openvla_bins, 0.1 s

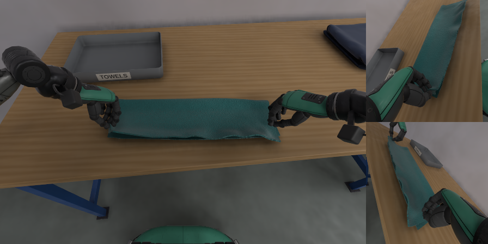R 261 3 492, -13 51 85, -67 -68 31, 0, tips 15 44 122, 21 53 125, 4 52 124, -13 49 122, -28 51 109. L -209 5 488, -9 73 67, -64 48 -60, 1, tips 16 -40 123, 21 -57 125, 4 -55 124, -12 -52 121, -27 -54 109. Base. Head 0 45. Camera 448, 0 -58 -81

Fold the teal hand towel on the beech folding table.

128 129 128 128 128 127 0 128 128 128 128 128 128 128 128 128 128 128 128 128 128 128 128 129 128 126 126 130 0 128 128 128 128 128 128 128 128 128 128 128 128 128 128 128 128 128 128 128 128
